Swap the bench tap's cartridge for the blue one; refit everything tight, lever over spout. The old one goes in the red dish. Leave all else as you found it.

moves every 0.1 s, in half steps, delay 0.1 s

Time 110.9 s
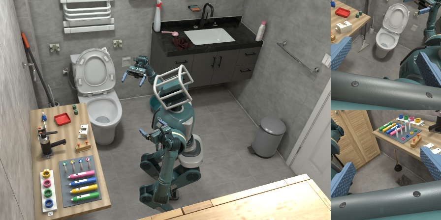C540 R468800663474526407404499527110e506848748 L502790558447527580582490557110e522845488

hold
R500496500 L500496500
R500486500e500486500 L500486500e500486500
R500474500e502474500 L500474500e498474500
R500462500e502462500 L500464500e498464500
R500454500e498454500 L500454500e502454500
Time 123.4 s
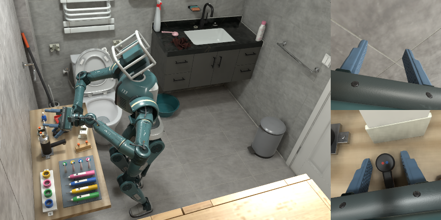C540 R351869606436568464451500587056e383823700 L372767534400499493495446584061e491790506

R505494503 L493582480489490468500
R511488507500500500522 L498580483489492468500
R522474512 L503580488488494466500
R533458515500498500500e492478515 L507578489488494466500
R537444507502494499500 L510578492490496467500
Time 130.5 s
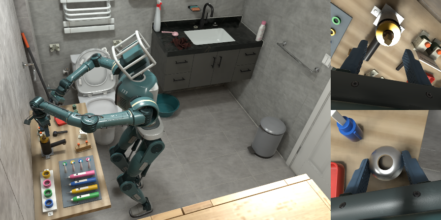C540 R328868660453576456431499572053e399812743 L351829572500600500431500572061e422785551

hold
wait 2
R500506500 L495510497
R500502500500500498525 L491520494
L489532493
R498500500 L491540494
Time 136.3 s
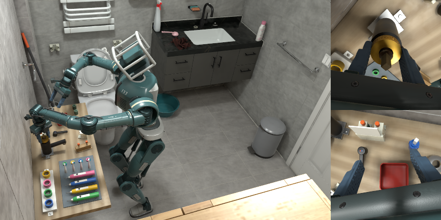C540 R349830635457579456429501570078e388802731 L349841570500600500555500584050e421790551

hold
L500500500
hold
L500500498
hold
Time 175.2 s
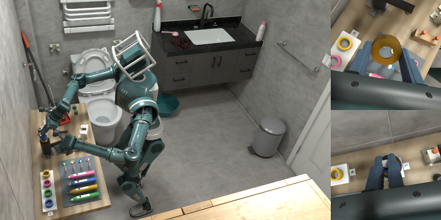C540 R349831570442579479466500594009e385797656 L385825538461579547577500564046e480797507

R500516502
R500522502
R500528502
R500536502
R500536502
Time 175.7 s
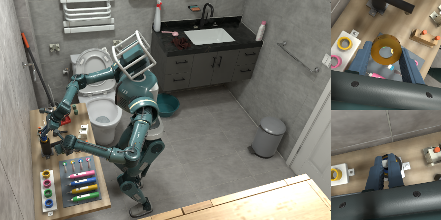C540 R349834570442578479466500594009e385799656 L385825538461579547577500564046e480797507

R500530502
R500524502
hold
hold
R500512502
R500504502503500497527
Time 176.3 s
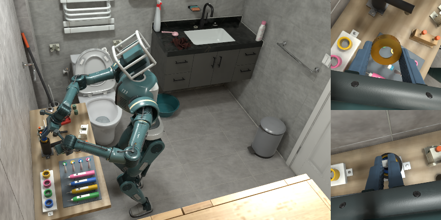C540 R349836570442578479466500594009e385800656 L385825538461579547577500564046e480797507

hold
R500502502500500498500
hold
hold
hold
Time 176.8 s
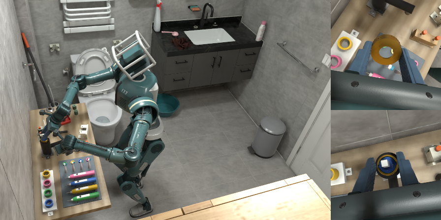C540 R349836570443579479466500594036e385800656 L385825538461579547577500564046e480797507

hold
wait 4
R506494501
R512486503500500500540 L498500501
R520472511500500500540 L490500508497498497500
R526462521500500500540 L479498517492496492500
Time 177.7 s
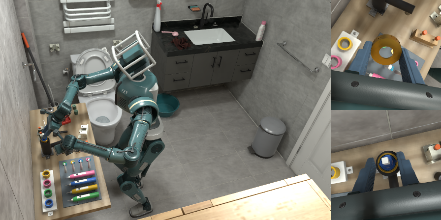C540 R351833571443579479466500594046e385799657 L384825539461580546577500564046e479797507

R525462541500496500533 L461496533487492486500e439480512
R518468560500494500500 L448494545482488481500
R505484580500492500500 L440492551479488478500
R495498592500490500500 L438492550477488476500
R490508597500490500500 L440492551477486478500
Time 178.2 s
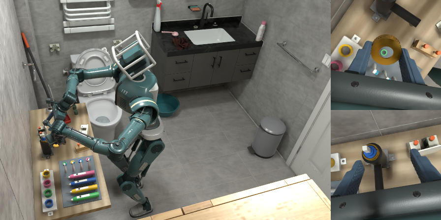C540 R355826589443579475460500592079e378798676 L370823551474592529570497572046e455790515

R486512596500488500500 L439492553479486478500
R484514595500488500500 L439494553479486478500
R484518595500490500500 L441498553479488478500
R482518596500490500500e513504613 L444506550479488478500
R482520597500490500500e522502611 L451516546482490481500
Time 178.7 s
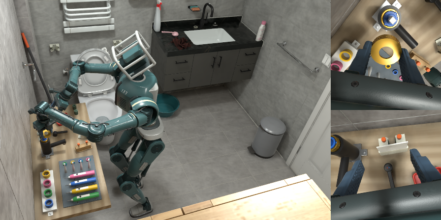C540 R351830615446578469451501587079e378801706 L354822565493599508559498581046e429783540

R480522594500490500500 L467532531487492486500
R481524592500488500500 L481544518490494491500
R479526592500488500500 L492550506
R478528589500490500500 L497546503
R478530587502490500500 L500538500
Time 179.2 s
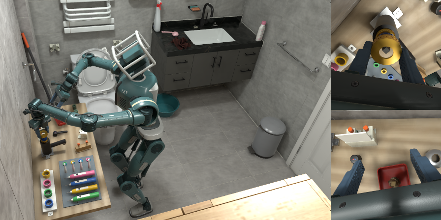C540 R345837641449577463442501581079e389803734 L349834570500600500555500583046e421787552

R476536589502488500500 L500532498
R474542586500488502500 L502526500
R472546580500490502500 L502520500
R471554565500490500500 L500514500e500498500
R471560550500490500500e524502520 L500512500
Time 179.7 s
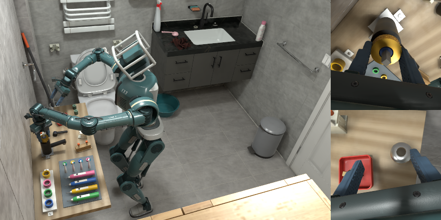C540 R338849662452577458434500575079e403803750 L349840570499600500555500583046e422789551

R478550531500494500500e510498509
R486534515500496500500
R493518502
hold
hold
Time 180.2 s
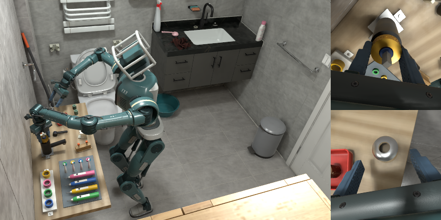C540 R334857667454577456431500572079e404804751 L349840570499600500555500583046e422789551

hold
L501504502500542498500
L502504500502586499500
L501504502502606499500
L501504502503608497500
L501504502505612497500
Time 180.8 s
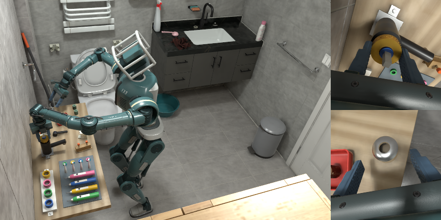C540 R334857667454577456431500572079e404804751 L349840569499600499593502537046e422790551

L503504503505612495500
L503504503505612495500e499498504
L505502503503614495500
L505502503503612497500
L506502501503612495500
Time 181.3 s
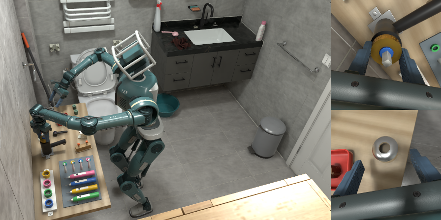C540 R334857667454577456431500572079e404804751 L348840569498600500578501438046e422790551

L508502502503612495500
L508502502503614497500e498498500
L508502500503612497500e500494498
L508502500503612495500
L508502500503612495500
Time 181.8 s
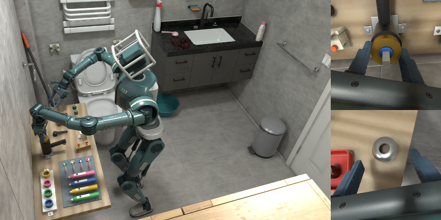C540 R334857667454577456431500572079e404804751 L348840570498600499486499401046e422790551

L509502498505612495500
L507500498505610495500
L507500496503612495500e498500501
L507500496503612495500
L507500496504612493500
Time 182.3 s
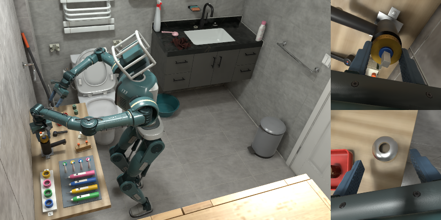C540 R334857667454577456431500572079e404803751 L348840570497600499407497462046e422791550

L505500495504612493500
R500500500 L505500495501612494500e496494507
L503500495501606496500
L503500495501598496500
L503500495499560496500
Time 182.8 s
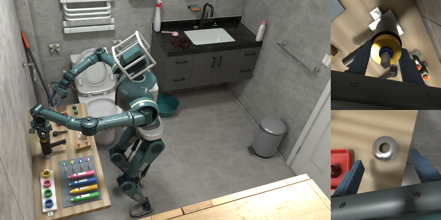C540 R334857667454577456431500572079e404804751 L349841570498600501419498559046e422791550

L501500496499520498514
L501500496499504498500
hold
hold
hold
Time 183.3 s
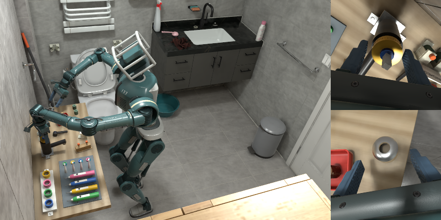C540 R334857667454577456431500572079e404804751 L349841570500600500431499572060e422791551

hold
L500500500498460500500
L500500500498418500500
L500500500498398500500e502492500
L500500500498392501500
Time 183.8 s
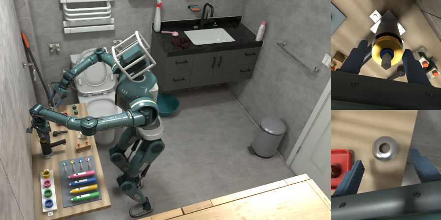C540 R334857667454577456431500572079e404804751 L349841570500600500408500539060e421791551

L500498500496390501500
L500500500496390499500
L500500500498390500500
L502500500498390501500
L500500500496390501500e502496499
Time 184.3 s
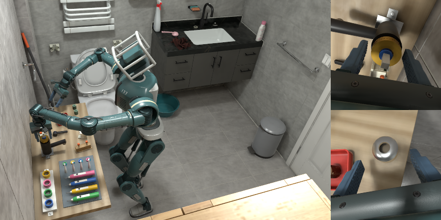C540 R334857667454577456431500572079e404804751 L349840570500600500419500441060e422791551

L500500500496390499500
L500500500498390500500
L500502500498390501500e500496498
L500500500496390501500
L500498500496390501500
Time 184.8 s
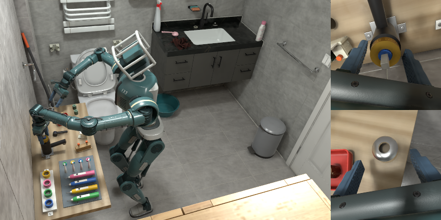C540 R334857667454577456431500572079e404804751 L349841570500600500510500401060e422790551

L500500500498388501500
L500500500498388501500e500500498
L500500500498390500500
L500500500498390500500e500494502
L500502500498390501500
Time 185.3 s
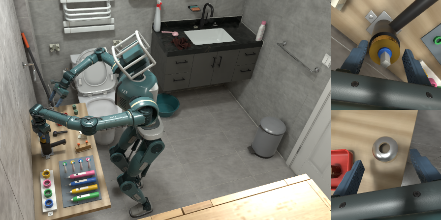C540 R334857667454577456431500572079e404804751 L349840570500600500591500459060e421790551

L500500500496390501500
L500500500496390499500
L500500500498390501500e500494498
L500500500498394501500
L500500500498406501460
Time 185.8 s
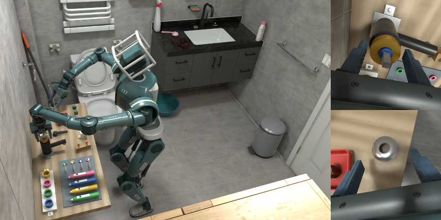C540 R334857667454577456431500572079e404804751 L349841570500600500582500558060e422789551

L500500502498442500460
L500500500500476500460
L500500500500494500460
L502500500500500500490
L502500500500502500490
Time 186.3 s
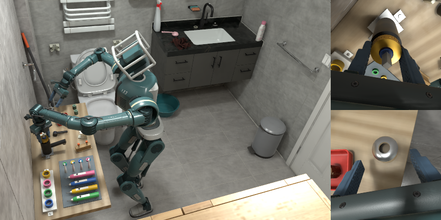C540 R334857667454577456431500572079e404804751 L349841570500600500555500583047e422790551

L502500500500500500490
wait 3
L502500500500544500500
L500500500502586499500
L502500500502604499500e498500501
L501500502504610499500
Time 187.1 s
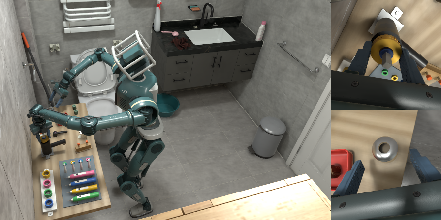C540 R334857667454577456431500572079e404803751 L349841570499600499584501555047e422790551

L501500502505612497500
L503500503505610497500e500496502
L503500503505610497500
L503500503503610495500
L504500501503610495500
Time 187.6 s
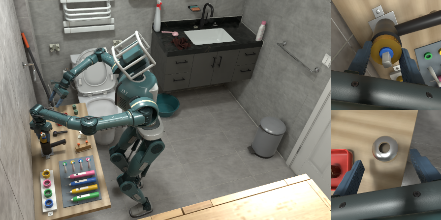C540 R334857667454577456431500572079e404804751 L348841570498600500590501456047e422790551

L506500501503612497500
L506500501503610497500e500496502
L506500501503612497500
L506500501503610497500
L506500500503610497500
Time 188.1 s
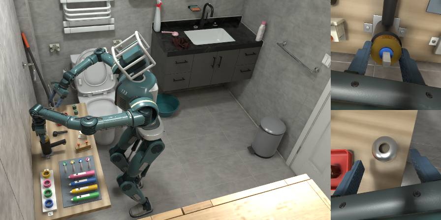C540 R334857667454577456431500572079e404804751 L348841570499600499506500400047e421790551

L506500500505610497500
L506500500505610497500e499500498
L507500498505610497500
L505500497505612495500
L505500497503610495500e501496504
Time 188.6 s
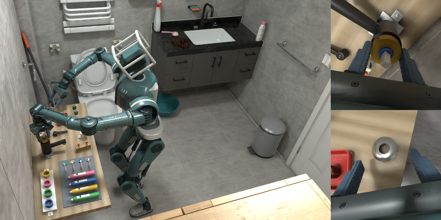C540 R334857667454577456431500572079e404803751 L348841570498600500417498444047e422791551

L505500497503610497500
L505500497503610497500
L505500497503608495500
L503500497503604495500
L503500497501594496500e497498505
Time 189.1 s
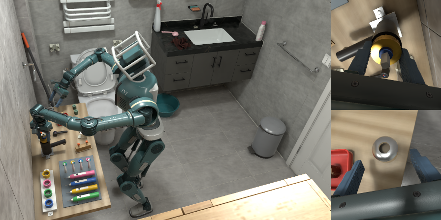C540 R334857667454577456431500572079e404804751 L349841570499600501410499543047e422791551

L503500497500560498500
L503500497499522498513
hold
hold
hold
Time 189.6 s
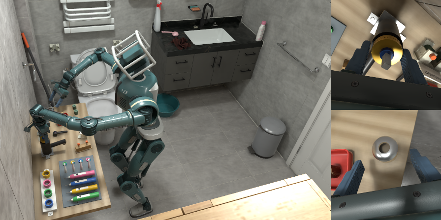C540 R334857667454577456431500572079e404803751 L349841569500600500431500572060e422791551

L500500502
hold
hold
hold
L500500500500460500500
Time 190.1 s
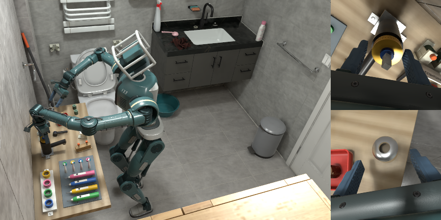C540 R334857667454577456431500572079e404803751 L349841570500600500431500572060e421791551

L500500500498416501500
L500500500498398501500e500494498
L500500500498394501500
L498498500496390499500
L500500500496388499500
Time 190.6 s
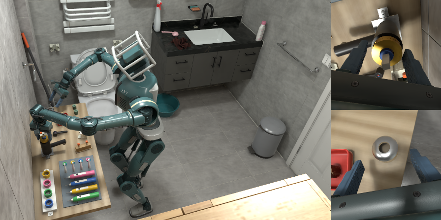C540 R334857667454577456431500572079e404804751 L349841570500600500401500489060e421791551

L502502500498390501500
L500500498498390501500e501498496
L500500500498390500500
L500500502496390499500
L500502502496388501500e500498500
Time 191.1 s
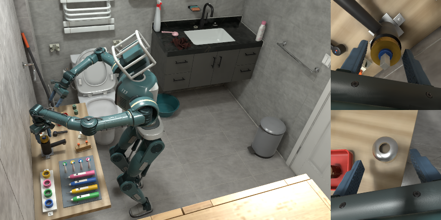C540 R334857667454577456431500572079e404803751 L349841570500600500459500409060e421791551

L500500500498388501500
L500500498498388501500
L500500500498390500500e500496502
L500500500498392500500
L500498500496392501500
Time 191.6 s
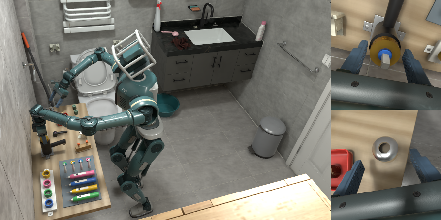C540 R334857667454577456431500572079e404803751 L349841570500600500559500419060e421790551

L500500500496390501500
L500500502498390501500e500496500
L500500500498390500500
L500498498498390500500
L500500500498390501500e500494498
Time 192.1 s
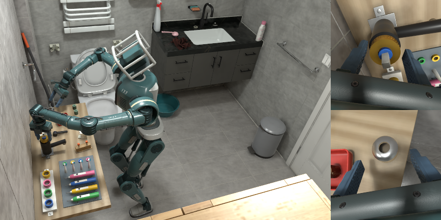C540 R334857667454577456431500572079e404803751 L349841570500600500600500509060e421790551

L500502500496390501500
L500500500496394499500
L500500500498406500460
L500500500498440501460
L500500500500476502460
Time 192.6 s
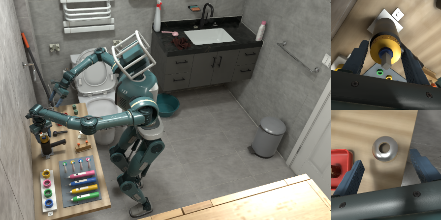C540 R334857667454577456431500572079e404803751 L349841570500600500557500582048e421790551

L500500500500496500460
L502500500500500500490
L502500500500500500490
L502500500500500498490
hold
